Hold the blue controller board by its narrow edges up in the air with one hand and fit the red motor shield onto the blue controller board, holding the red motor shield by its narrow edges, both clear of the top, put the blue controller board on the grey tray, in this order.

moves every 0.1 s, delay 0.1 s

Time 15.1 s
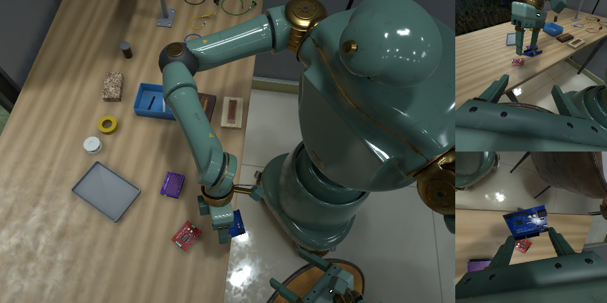C565 R501713297503595468508468406068e475666383 L536702274434552554572524565088e644678238

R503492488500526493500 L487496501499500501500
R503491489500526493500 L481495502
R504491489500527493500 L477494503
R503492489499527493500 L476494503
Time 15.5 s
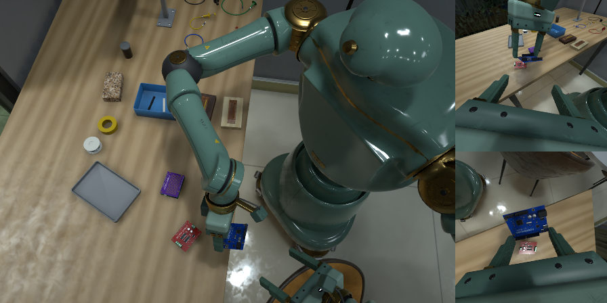C565 R502710292500595468467469411068e478666377 L528701274433552554572525565088e635686237

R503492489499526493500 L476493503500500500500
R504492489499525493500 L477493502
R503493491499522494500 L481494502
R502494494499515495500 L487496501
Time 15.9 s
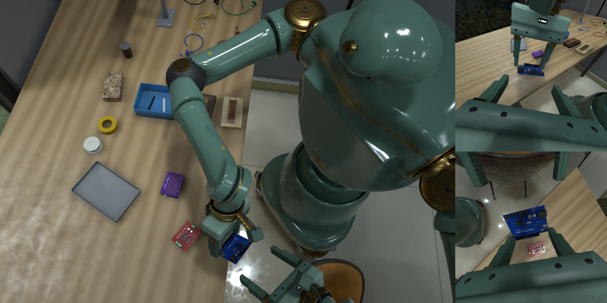C565 R503707287497594467434473430068e480667372 L518698275434552554572525565088e623690236

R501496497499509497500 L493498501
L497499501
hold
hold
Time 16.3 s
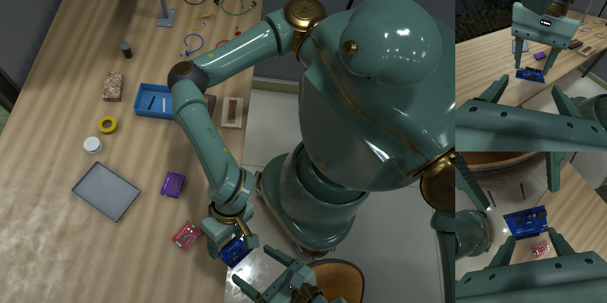C565 R504706286497594466428475436068e481667372 L516698275433552554572525565088e621691236

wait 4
R501499500
hold
hold
hold
L498502502500501501500
L494505505501501502500
L489510508503501503500
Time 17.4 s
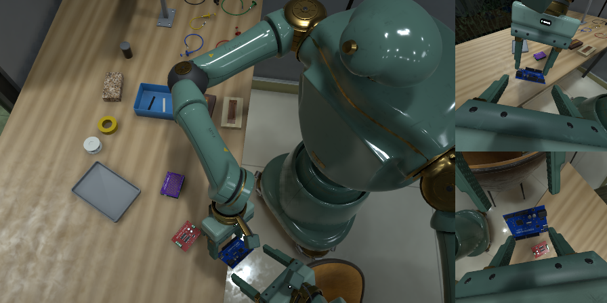C565 R504706286497594466428475435068e481667371 L515699276433550555572526564088e620692237

L486513511503501503500
L484514512503501503500
L485513511503501503500
L489510508502500503500
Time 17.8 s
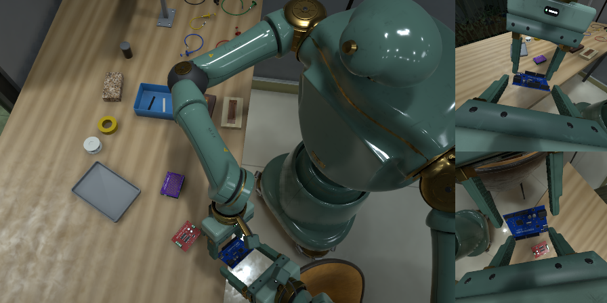C565 R504706286497594466428475435068e481667371 L508705280432545558572526564088e615700240

L493505507
L496503505
L498501502
L499500501
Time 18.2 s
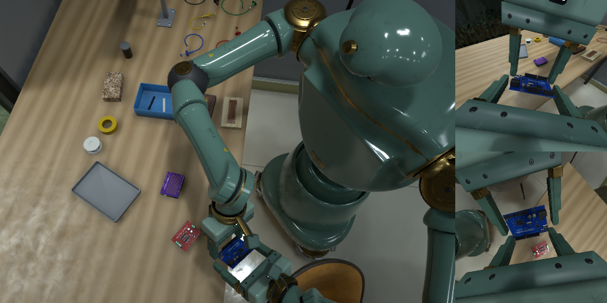C565 R504706286497594466428475435068e481667371 L506707282431543559572527564088e613702241

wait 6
L501499500
hold
hold
hold
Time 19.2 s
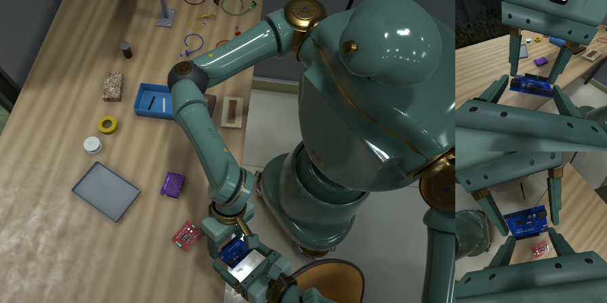C565 R504706286497594466428475435068e481667372 L506707282431543558572527564088e613702241

L500499501500500500460
L500499501500500500460
L501499501500500500460
L501499500500500500490
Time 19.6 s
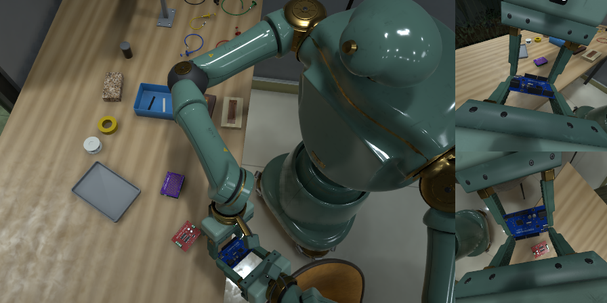C565 R504706286497594466428475436068e481667372 L506707283431543558572527565069e613702241

L500499500500500500490
L500499500500500500490
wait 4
R501500501500500500520
hold
hold
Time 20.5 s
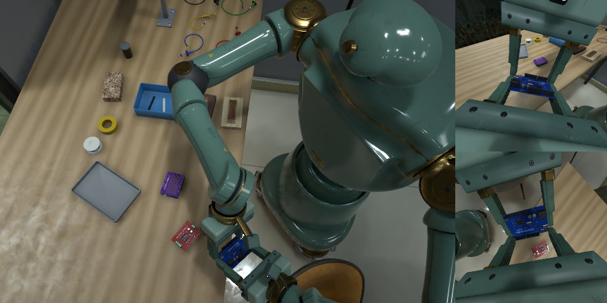C565 R504706286497594466428475436082e481667372 L506707282431543558572527564069e613702241

hold
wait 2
R499499502
R497499504
R492500508
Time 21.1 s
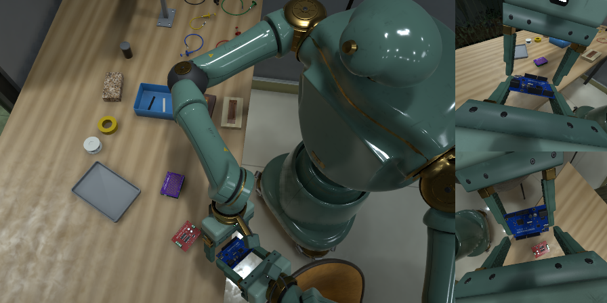C565 R503706287497594466428475436088e480667372 L506707282431543558572526565069e613702241

R487502513
R481509516501498497500 L500500501
R477518515502496494500
R474526513503494492500
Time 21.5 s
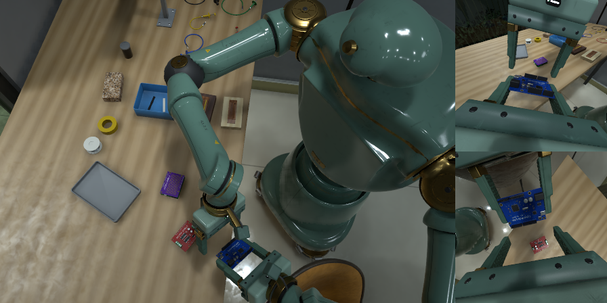C565 R497709292500594467428477434088e477670380 L506707283431543558572526565069e613702241

R473532511503493490500 L499499499
R472534510503492489500 L497497498501500501500
R472535510503492489500 L494496497
R477533508502494491500 L491495495501500501500
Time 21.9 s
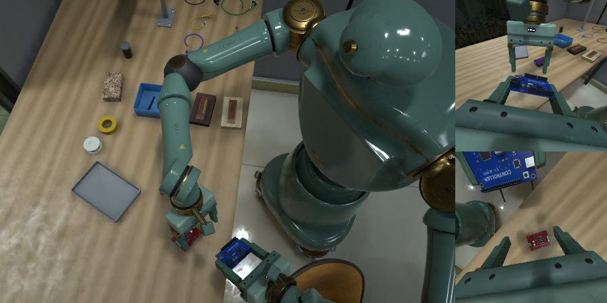C565 R485722296519594473434492425088e477678383 L505706282431542559571526565069e611702241

R483532506502495493500 L489494493501499502500
R490525504501497496500 L489493493501499502500
R496516502 L488493493501499502500e489503504
R499507501 L488493493
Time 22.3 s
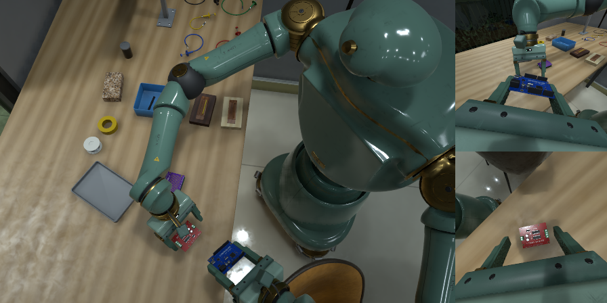C565 R478735298530593477438500421088e479682382 L500704279430540559570527566069e607702242

R500502500 L488494493501499501500
L488494492501499502500
L488494493
L491494494501499501500
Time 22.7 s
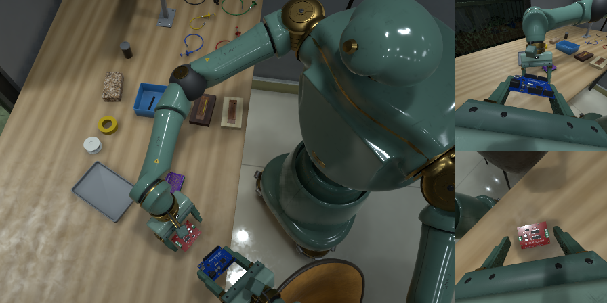C565 R478736298529593477438499421088e479683382 L494702275428538559569528567069e602702243

L494496496501499501500
L497497498
hold
L500499500
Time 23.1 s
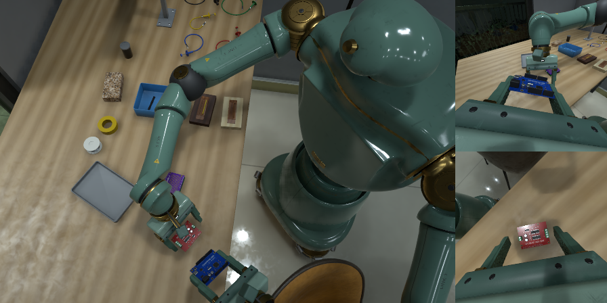C565 R478736298529593476438499421088e479683382 L492700274428536559568528567069e600702243

hold
hold
R500502500
R500504500
R501508500501500499500
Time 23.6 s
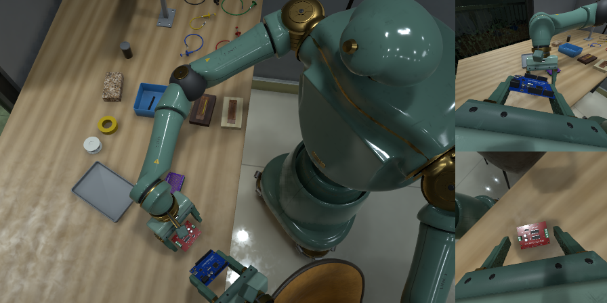C565 R478737298529593476438499421088e479683382 L492700274428536559568528567069e600702243

R500511500
R500511499
R500509499
R500506500
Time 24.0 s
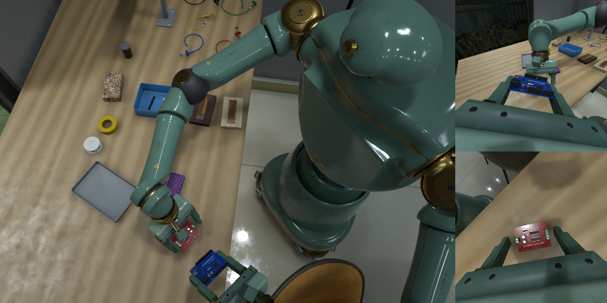C565 R478742298530593477438501421088e480685380 L492700274428536559568528567069e600702243

R500503501
hold
R501500500
hold
hold
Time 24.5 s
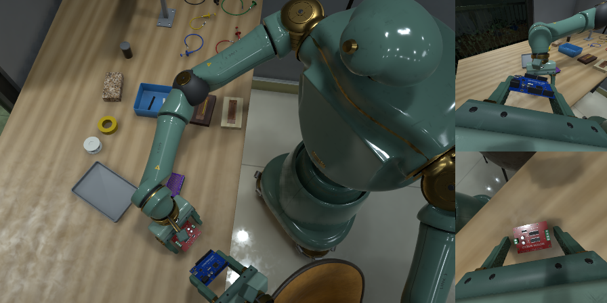C565 R478743298530593477438500421088e481686380 L492700274428536559568528567069e600702243

R500499501500500500460
R500499501500500500460
R500499500500500500460
R501499500500500500490
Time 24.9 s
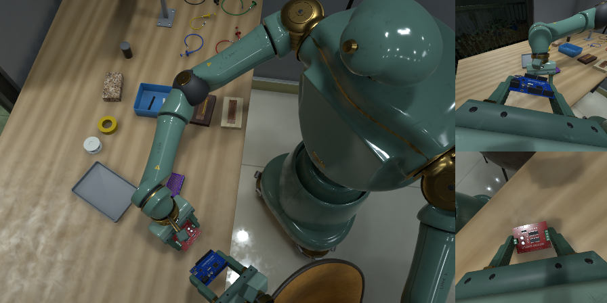C565 R477743298530593477438501421068e481686380 L492700274428536559568528567069e600702243

R501499500500500500490
R500499501500500500490
hold
hold
R501499500
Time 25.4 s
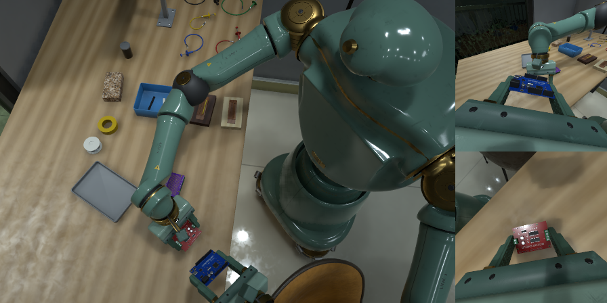C565 R477743298530593477438501421068e481685380 L492700274428536559568528567069e600702243

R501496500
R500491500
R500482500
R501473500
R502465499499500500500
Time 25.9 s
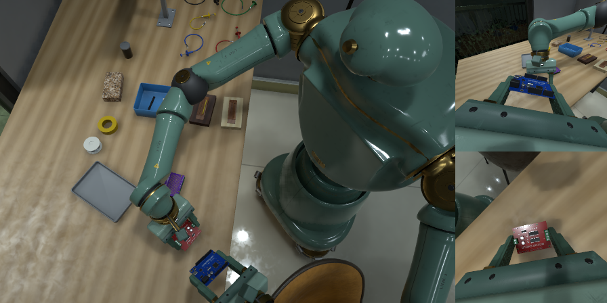C565 R477737298530593477438501421068e479682381 L492700274428536559568528567069e600702243

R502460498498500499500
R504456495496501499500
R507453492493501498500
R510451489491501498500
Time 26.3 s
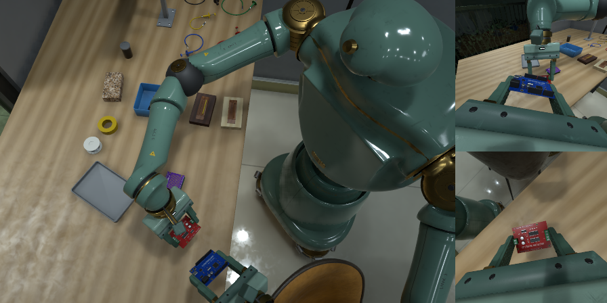C565 R479720296530591473437497422068e477674382 L492700274428536559568528567069e600702243

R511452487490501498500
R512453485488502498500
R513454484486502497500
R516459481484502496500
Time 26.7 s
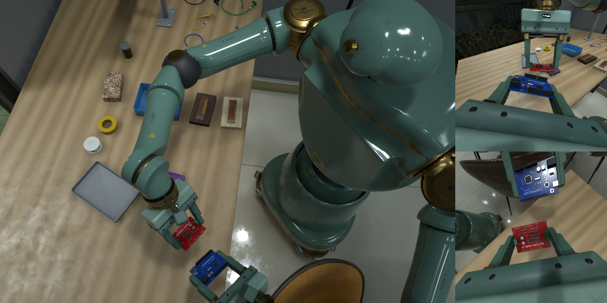C565 R484699290532585458435487425068e476670383 L492700274428536559568528567069e600702243

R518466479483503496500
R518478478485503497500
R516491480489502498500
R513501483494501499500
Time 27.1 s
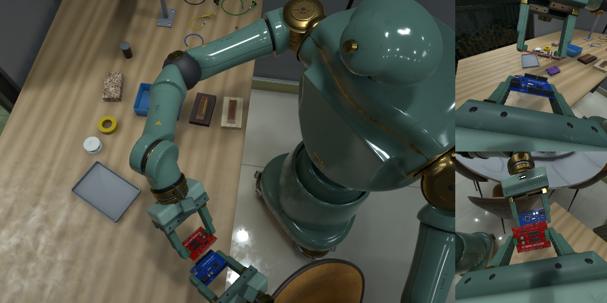C565 R491687281534572439432474432068e477674382 L492700274428536559568528567069e600702243

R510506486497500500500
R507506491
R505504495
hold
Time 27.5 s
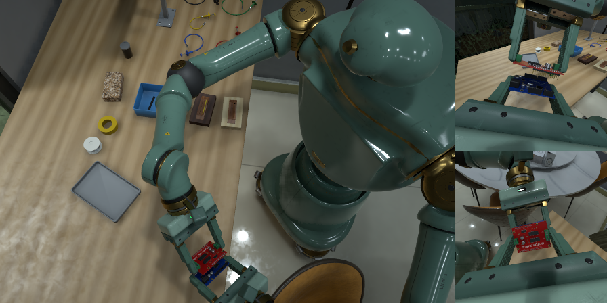C565 R495689276534569436432472433068e479677379 L492700274428536559568528567069e600702243

hold
hold
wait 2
R501501499503501503500
R501503498505502505500
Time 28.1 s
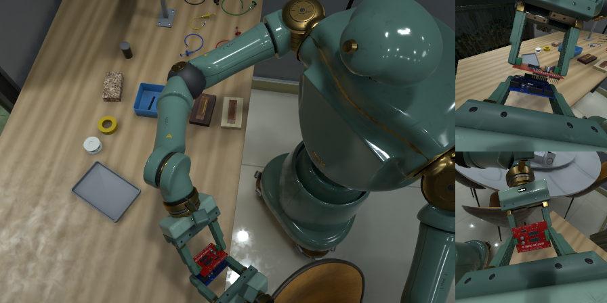C565 R495689276533571437432472433068e479676378 L492700274428536559568528567069e600702243

R502504497506502506500
R501503497506501505500
R500502499504501504500
hold
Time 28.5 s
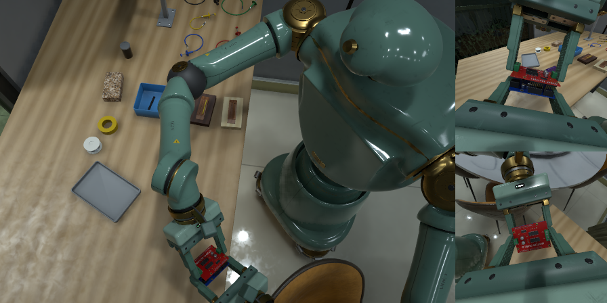C565 R495691274526578442432472432068e480672375 L492700274428536559568528567069e600702243

hold
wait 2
R501500500
R501501500
R501502499
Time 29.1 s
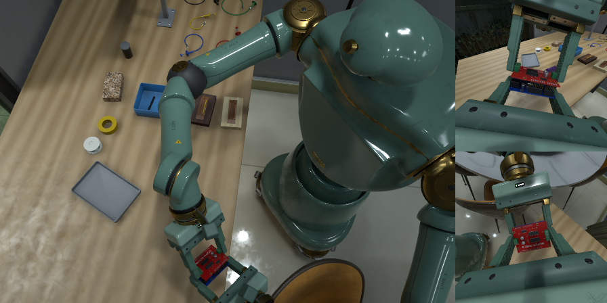C565 R495691274526578442432472432068e480672375 L492700274428536559568528567069e600702243

R501502499
R501503499
R501504498
R501505498
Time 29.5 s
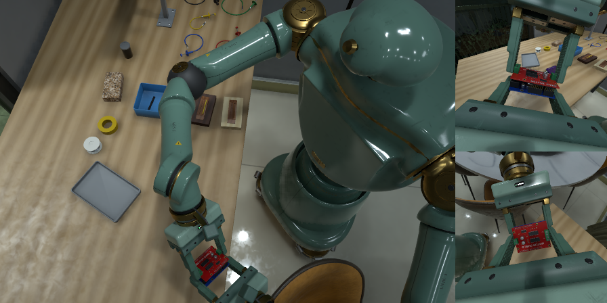C565 R495692274526578442432472432068e480672375 L492701274428537558568528567069e600702243

R502506497
R502507497499500500500
R502508497
R501509497
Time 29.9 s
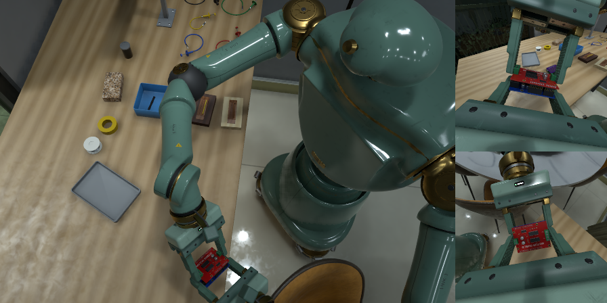C565 R496693273526577442432472432068e480673375 L492702273428537558568528567069e601702243

R501509496
R502510496 L500493504502501501500
R502510496499501501500
hold
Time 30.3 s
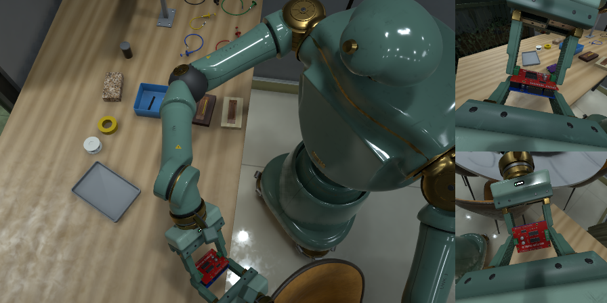C565 R496695273526577442432472432068e480674374 L492702273428538558569528567069e601702243

R501509497498501502500
R501508497498501502500 L499491505
R501508497498501502500
hold
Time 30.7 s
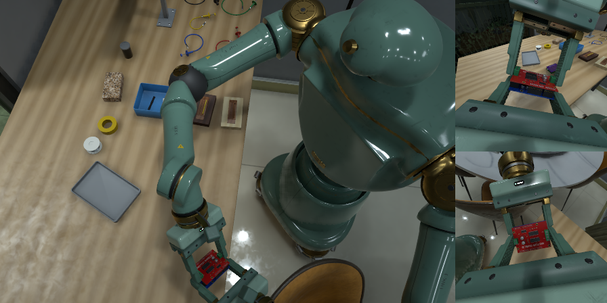C565 R496695273525575439432469434068e480675376 L492702273428538558569528567069e601702243

R502507497499500502500
R501505498
R501503500501500501500
R501500501
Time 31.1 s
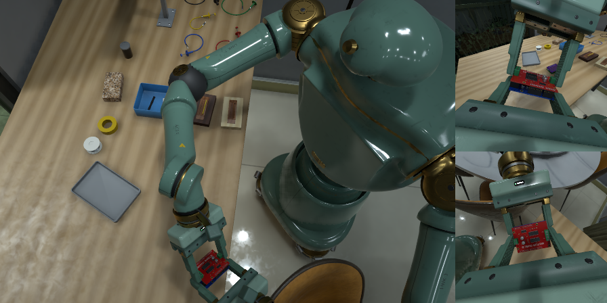C565 R496695273524575438432468434068e480675376 L492702273428537558568528567069e601702243

R501497502502499500500
R500496502502499499500
R501496502502499499500
hold
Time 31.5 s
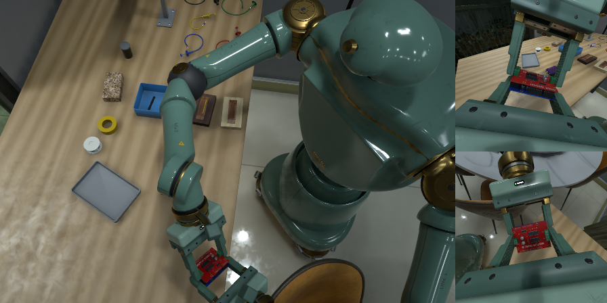C565 R496693274524577440432469434068e480673375 L492700274428536559569527568069e600702243

R501498501
hold
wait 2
R501500500
R501502500499500500500
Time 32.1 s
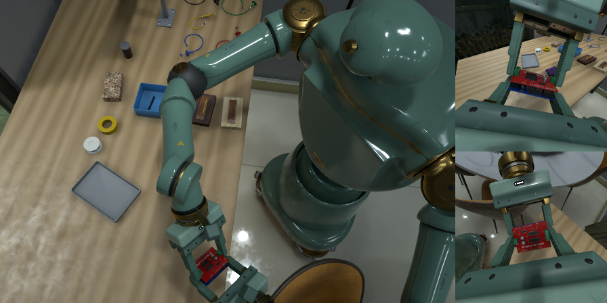C565 R496693274524577441432470433068e480673375 L492700274428536559569527568069e600702243

R501504499499500501500
R501505498499500501500
R501506498499500501500
R501506498
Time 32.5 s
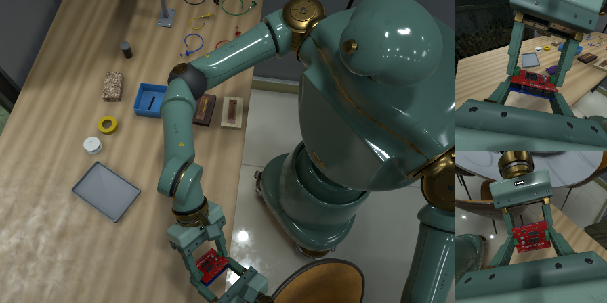C565 R496694273524576440432469434068e480674376 L492701273428537559569528567069e600702243

R501505498499500501500
R501505498 L500495503
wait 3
R501506498
R501507497500500500500
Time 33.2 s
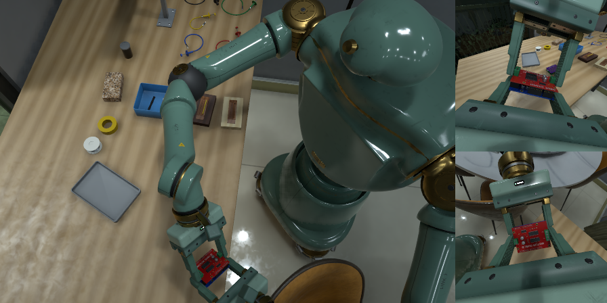C565 R496694273524576439432469434068e480675376 L492701273428537558569528567069e601702243

R501508496501499500500
R501509496501499499500
R502510496501499499500
R502510496
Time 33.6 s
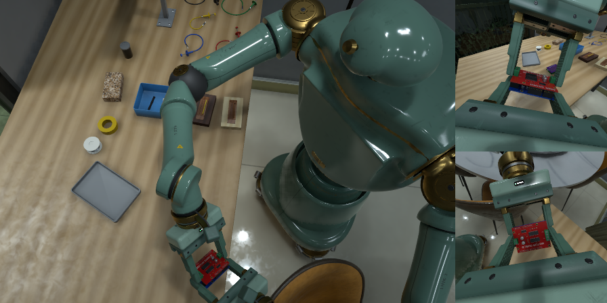C565 R496695273526576440432471433068e480675375 L492702273428538558569528567069e601702243

hold
hold
hold
hold
hold
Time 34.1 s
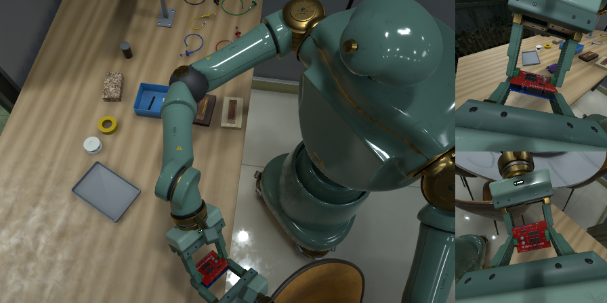C565 R496695272526576440432471433068e480675374 L492702272428538558569528567069e601702243

hold
R501508497500500501500
R501509497499500502500
R501509497499501502500
R502509497498501502500
hold
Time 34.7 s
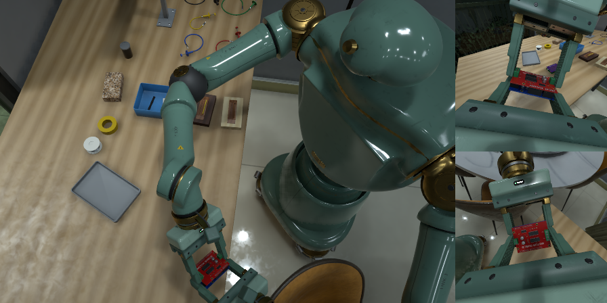C565 R496696272524575439432468434068e480676375 L492702272428538558569528567069e601702243

R502508497499500502500
hold
hold
R501509497500500501500
hold
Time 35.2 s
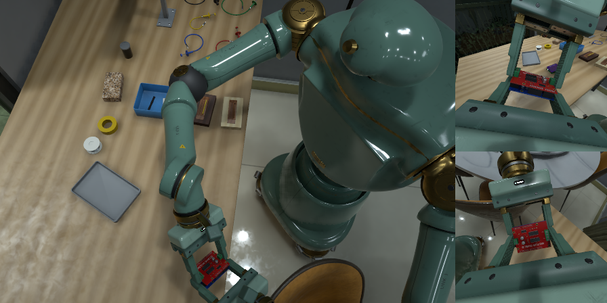C565 R496696272524575438432467435068e480676376 L492702272428538558568528567069e601702243

hold
hold
R501505498
R501503499
R501500501501500501500
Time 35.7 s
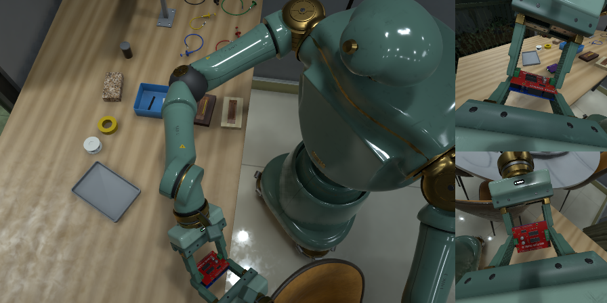C565 R496695272523575438432467435068e480676376 L492702273428538558568528567069e601702243

R501497502
R500496502
R500496502
R500497502
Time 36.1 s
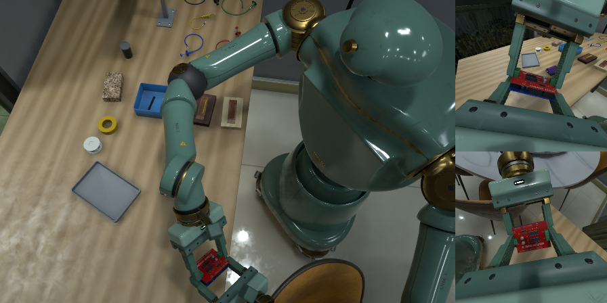C565 R496694273523576439432467435068e479674376 L492700274428536559568528567069e600702243

hold
R501498501
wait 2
L501500500500500500522
hold
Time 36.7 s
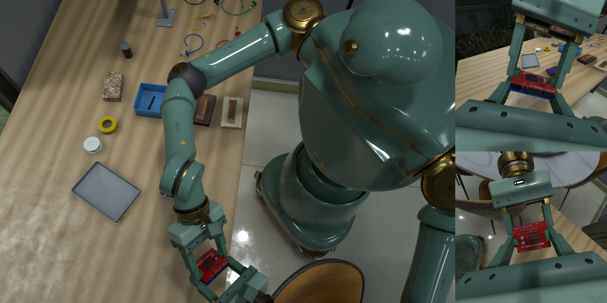C565 R496693273522576439432467435068e479674376 L492700274428536559569528567069e600702243

hold
L500499501
hold
hold
hold
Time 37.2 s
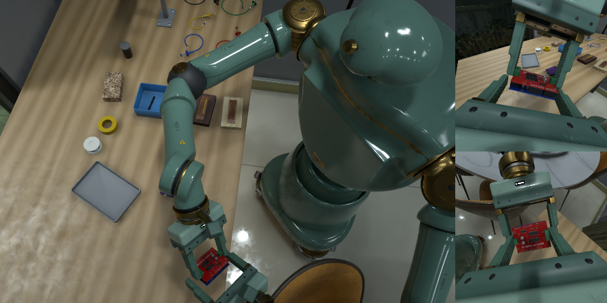C565 R496693274523575439432467434068e479674376 L492700274428536559569527567091e600702243

R499499501 L501499500
R497498505 L504498497
R493495511 L509496493
R487496516502502499500 L513494490
R480500521504505498500 L516492487
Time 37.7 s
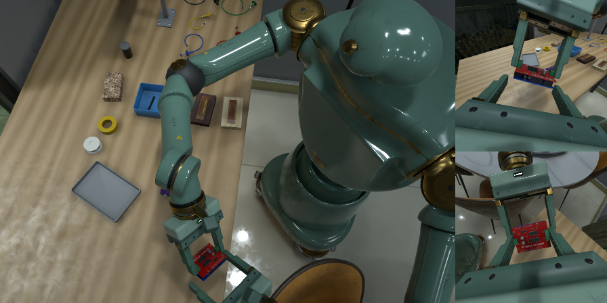C565 R492692278522576439431468435068e478674380 L495699271428536559568528568091e603701242

R472507525506510496500 L519491485
R465514528509516494500 L519491485
R461519530511519494500 L519492486
R458521530511520494500 L518492485
